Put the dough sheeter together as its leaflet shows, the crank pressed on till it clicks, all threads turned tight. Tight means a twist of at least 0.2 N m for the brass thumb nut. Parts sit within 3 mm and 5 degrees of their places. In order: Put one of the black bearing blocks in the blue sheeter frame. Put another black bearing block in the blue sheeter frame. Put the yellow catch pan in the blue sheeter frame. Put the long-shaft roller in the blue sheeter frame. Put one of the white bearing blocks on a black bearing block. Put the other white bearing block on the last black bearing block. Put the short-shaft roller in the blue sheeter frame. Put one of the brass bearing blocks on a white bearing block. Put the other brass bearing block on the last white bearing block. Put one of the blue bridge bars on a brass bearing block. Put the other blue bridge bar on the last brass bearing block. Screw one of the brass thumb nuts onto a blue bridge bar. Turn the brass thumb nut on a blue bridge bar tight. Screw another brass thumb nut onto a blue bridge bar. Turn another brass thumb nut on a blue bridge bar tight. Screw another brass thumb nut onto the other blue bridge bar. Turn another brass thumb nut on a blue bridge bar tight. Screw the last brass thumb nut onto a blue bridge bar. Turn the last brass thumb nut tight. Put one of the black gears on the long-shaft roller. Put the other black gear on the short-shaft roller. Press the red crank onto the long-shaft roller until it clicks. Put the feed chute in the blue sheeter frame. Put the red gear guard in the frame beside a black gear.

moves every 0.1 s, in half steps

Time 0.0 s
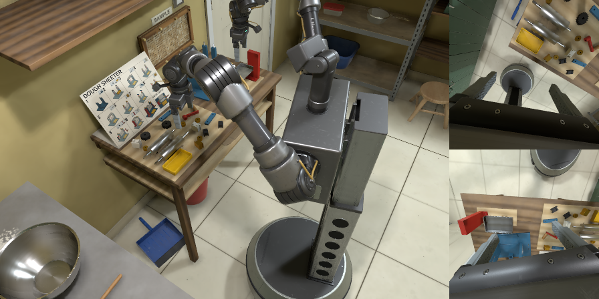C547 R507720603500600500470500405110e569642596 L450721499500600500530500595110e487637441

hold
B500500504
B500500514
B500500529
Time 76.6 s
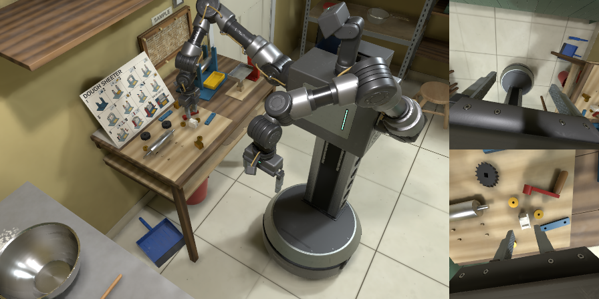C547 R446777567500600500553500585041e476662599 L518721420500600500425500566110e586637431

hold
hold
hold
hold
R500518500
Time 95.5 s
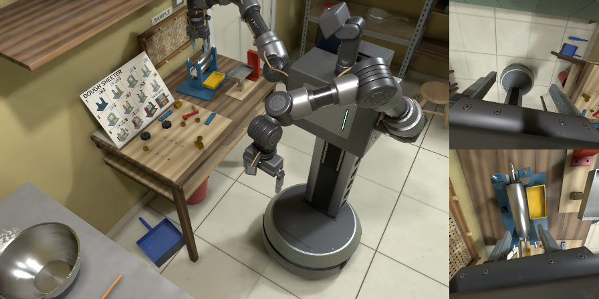C547 R454745655500600500593500463055e508658623 L518721419500600500425500566110e586637431

R468516378500470500500
R468526374497470499500
R470528377497470499500
R471530374498468501500
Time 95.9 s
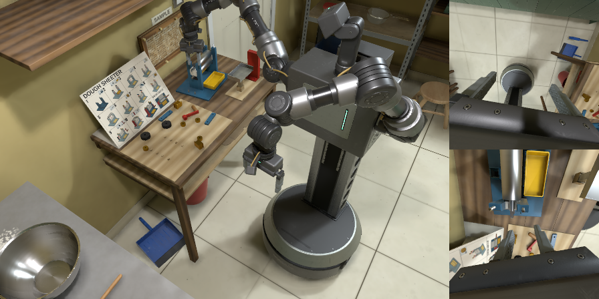C547 R447750629500600500599500484041e507656621 L518721419500600500425500566110e586637431

R472528376500470500500
R475530374500468500500
R478530375498468501500
R484532373498468501500
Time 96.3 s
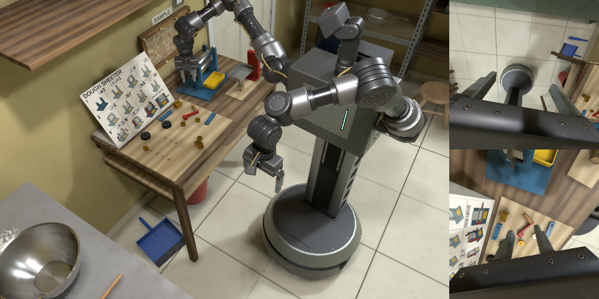C547 R442757602499600500600500507041e499659618 L518721419500600500425500566110e586637431

R491532373499470498500
R501532374499470498500
R505532374498468501500
R509532376498468501500
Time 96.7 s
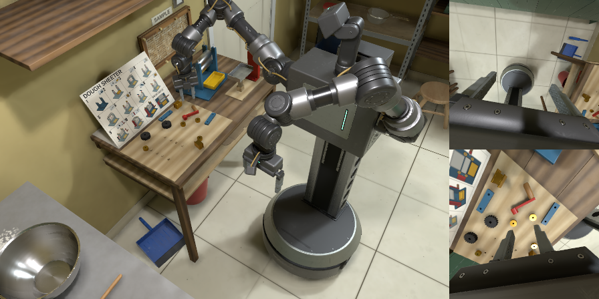C547 R443763576500600500596500529041e486664612 L518721419500600500425500566110e586637431

R517534373500468500500
R521534380500472500500
R524530395498476501500
R525528401497476499500
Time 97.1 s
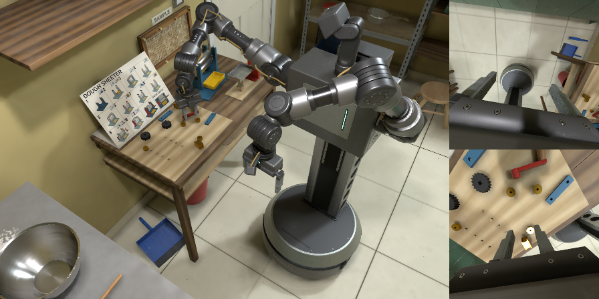C547 R447770552500600500588500548041e472674603 L518721419500600500425500566110e586637431

R528526402499476498500e449504426
R531526403500476500500e453480407
R531524414498478501500e463476412
R525518435497484499500e476484432
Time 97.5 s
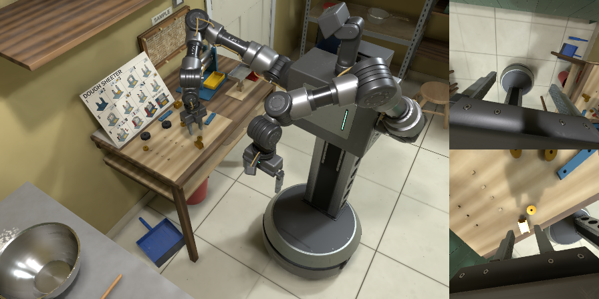C547 R453776534500600501579500561041e462673586 L518721419500600500425500566110e586637431

R514508463497492499500e488492463
hold
R501498497
hold
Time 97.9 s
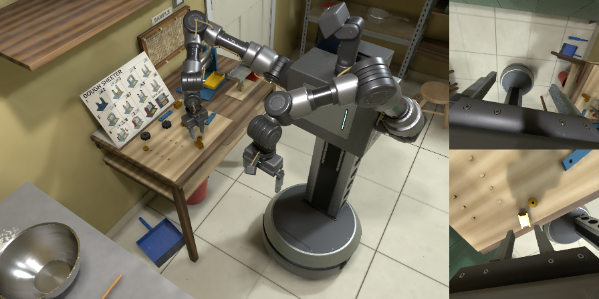C547 R455777531500600500578500563041e461672580 L518721420500600500425500566110e586637431

hold
R500518500
R499540503500498500500
R499552506
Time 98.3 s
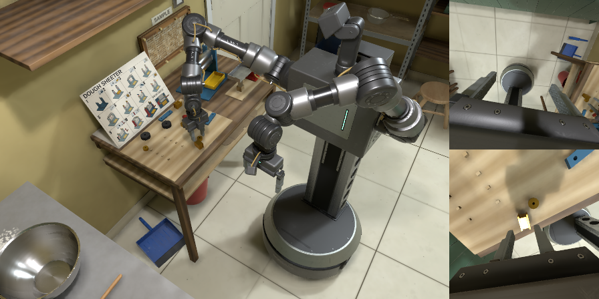C547 R455782531500600500577500564041e460674579 L518721419500600500425500566110e586637431

R498552504
R499548503
R501540502
R503524501
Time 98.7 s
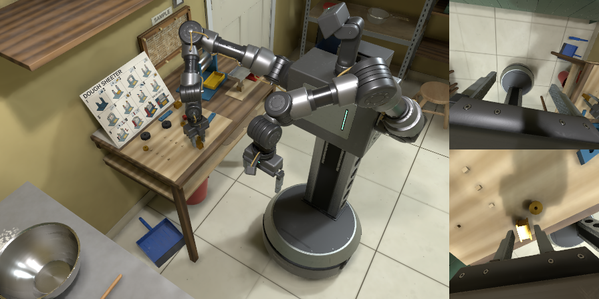C547 R454792531500600500577500564041e457679576 L518721419500600500425500566110e586637431

hold
hold
R500498500500498500460
R500500500
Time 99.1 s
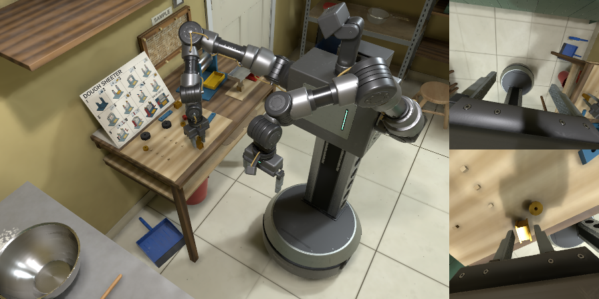C547 R455792531500600500577500564037e456680576 L518721419500600500425500566110e586637431

hold
hold
hold
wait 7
R498474501
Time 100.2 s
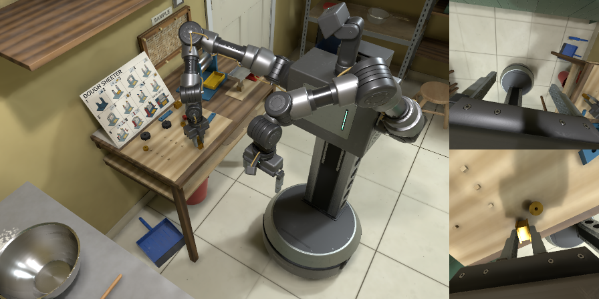C547 R455792532500600500577500564024e456680576 L518721419500600500425500566110e586637431

R499444503
R500422512
R504414526500498500500
R504418545500496500500e538494580
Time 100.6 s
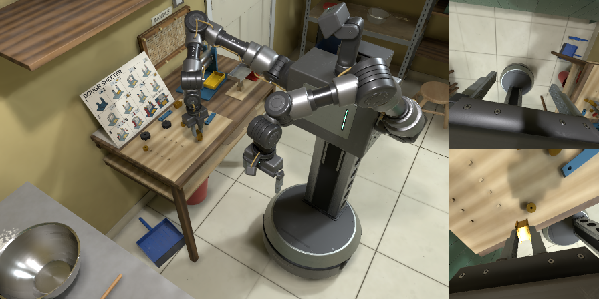C547 R454776535500600499576501565024e462674585 L518721419500600500425500566110e586637431

R505430561502496499500
R505438568502494499500e549494578
R505440572503494501500e562450558
R507436576503494501500e576420546
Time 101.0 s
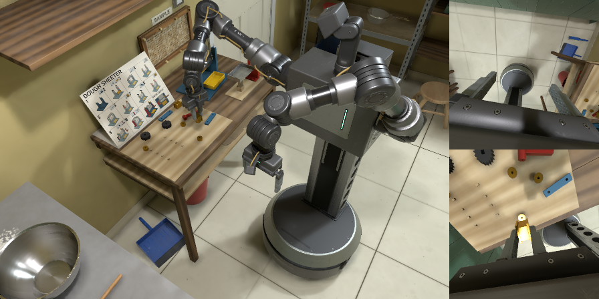C547 R455763549500600500573500568024e472671601 L517721420500600500425500566110e586637431

R509432586500494500500e591422551
R510430602500492500500e603436558
R510436617500492500500e606450556
R508446625502492499500e603462551
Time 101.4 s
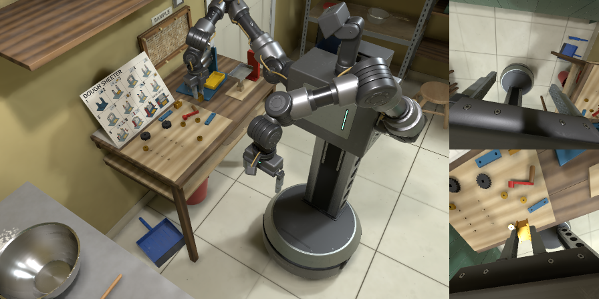C547 R457749571500600499569501572024e493657613 L518721420500600500425500566110e586637430

R509456627502492499500e595480549
R510462628503490501500e587486540
R510470628503490501500e577486529
R508478630503490501500e566486518
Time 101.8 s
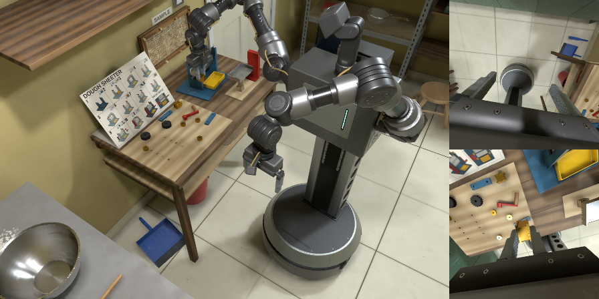C547 R459742598500600499564500577024e512654622 L518721419500600500425500566110e586637430

R509482634502490499500
R509488634502490499500
R510492636501490502500
R509494634501490502500
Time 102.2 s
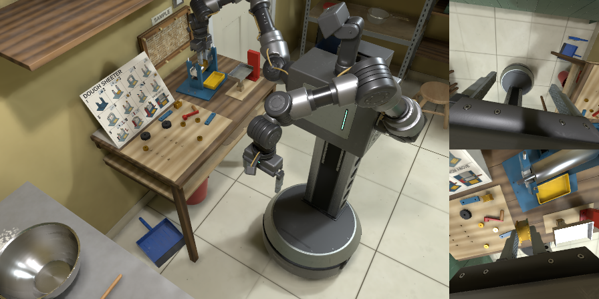C547 R461741626500600499558501581024e521653624 L518721419500600500425500566110e586637431

R509494634503490501500
R508496632503490501500
R508498632503490501500
R508498632503490501500
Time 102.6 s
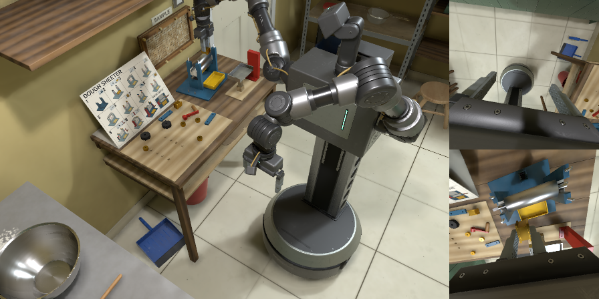C547 R463740654500600499553501585024e519654625 L518721419500600500425500566110e586637431

R508498632503490501500
R506498626504490500500
R504498608504492500500
R503498581502494499500
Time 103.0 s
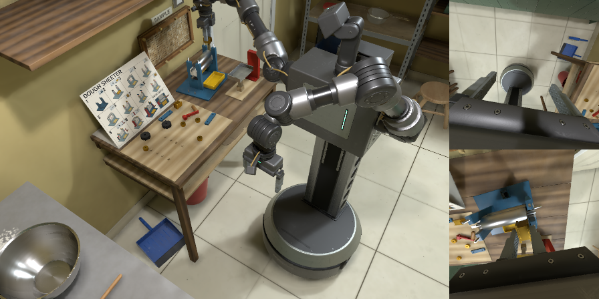C547 R465741679499600499547501588024e507662625 L518721420500600500425500566110e586637431

R502496548502496499500
R498496520
R499496503
hold
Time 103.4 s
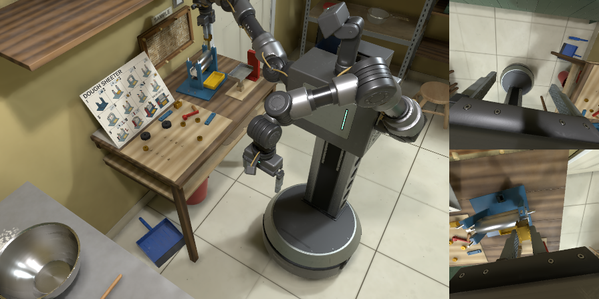C547 R465740683500600500546500589024e502666625 L518721420500600500425500566110e586637431

hold
R502520499
R502540499500498500500
R502542499
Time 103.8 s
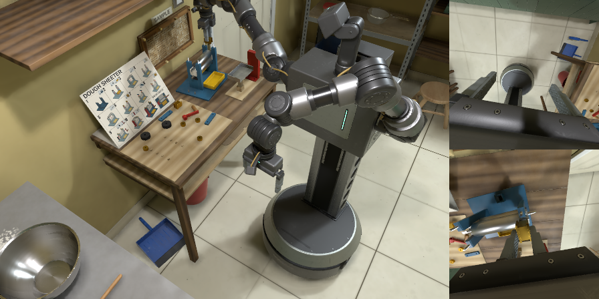C547 R465746683500600500545500589024e503668626 L518721420500600500425500566110e586637431

R502530499
R501522497
R501520497
R502526499
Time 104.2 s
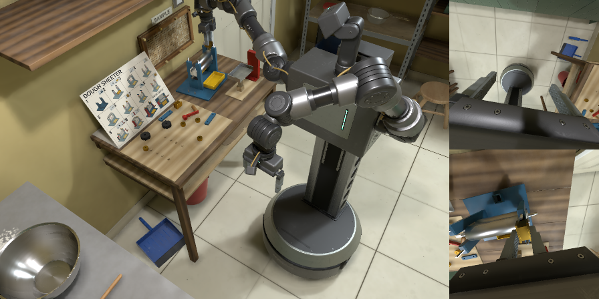C547 R465751682500600500545500589024e504670628 L518721419500600500425500566110e586637431

R503534501
R500532500
R500522500
R501510497
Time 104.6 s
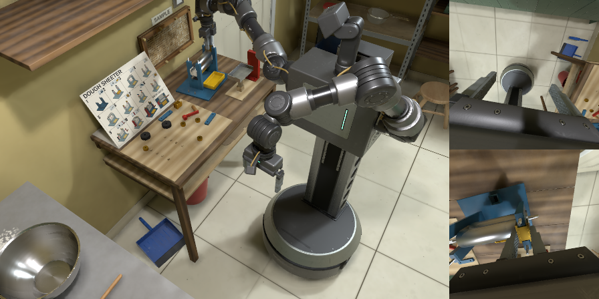C547 R465758683500600500545500589024e504674630 L518721420500600500425500566110e586637431

hold
hold
R500498500500500500513
hold
R502498499
